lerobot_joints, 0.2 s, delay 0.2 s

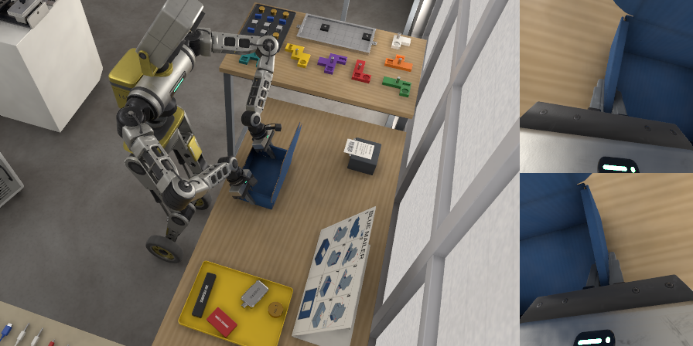R joints 77 35 -115 109 -145 63 -84, 451 -127 25, 49 0 -87, 1 -100 0, 10. L joints 85 28 -125 109 -143 61 -73, 449 113 27, 50 1 -87, 2 -100 0, 9. Torso joints 452. Base. Camera 783 -1021 1579, -19 54 -82, 93 36 3
{"right_j1.pos": 77.2, "right_j2.pos": 34.7, "right_j3.pos": -115.4, "right_j4.pos": 108.9, "right_j5.pos": -145.4, "right_j6.pos": 63.2, "right_j7.pos": -83.8, "right_grip.pos": 9, "left_j1.pos": 84.6, "left_j2.pos": 28.2, "left_j3.pos": -124.5, "left_j4.pos": 108.6, "left_j5.pos": -143.3, "left_j6.pos": 61.1, "left_j7.pos": -73.4, "left_grip.pos": 8, "t1.pos": 451.9, "forward.pos": 0.0, "left.pos": 0.0, "turn_left.pos": 0.0}

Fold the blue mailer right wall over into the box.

{"right_j1.pos": 76.7, "right_j2.pos": 30.5, "right_j3.pos": -117.4, "right_j4.pos": 106.3, "right_j5.pos": -145.8, "right_j6.pos": 69.8, "right_j7.pos": -84.2, "right_grip.pos": 24, "left_j1.pos": 84.6, "left_j2.pos": 28.2, "left_j3.pos": -124.7, "left_j4.pos": 108.6, "left_j5.pos": -143.5, "left_j6.pos": 60.9, "left_j7.pos": -73.7, "left_grip.pos": 0, "t1.pos": 451.0, "forward.pos": 0.0, "left.pos": 0.0, "turn_left.pos": 0.0}
